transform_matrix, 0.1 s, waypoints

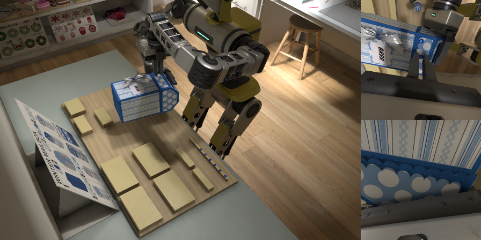R 296 32 140, 19 98 1, 38 -7 -92, 105. L 325 4 246, 1 2 -100, -99 17 -1, 9. Base. Camera 854 924 1018, -41 -59 -70, -83 56 2
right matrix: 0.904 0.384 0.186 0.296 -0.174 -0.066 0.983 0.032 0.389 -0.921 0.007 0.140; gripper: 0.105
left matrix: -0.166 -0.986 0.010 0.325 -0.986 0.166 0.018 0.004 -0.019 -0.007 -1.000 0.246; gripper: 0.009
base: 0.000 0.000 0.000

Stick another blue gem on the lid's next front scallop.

right matrix: 0.911 0.368 0.186 0.296 -0.173 -0.066 0.983 0.031 0.374 -0.927 0.003 0.140; gripper: 0.070
left matrix: -0.171 -0.985 0.008 0.328 -0.985 0.171 0.007 -0.009 -0.008 -0.006 -1.000 0.239; gripper: 0.007
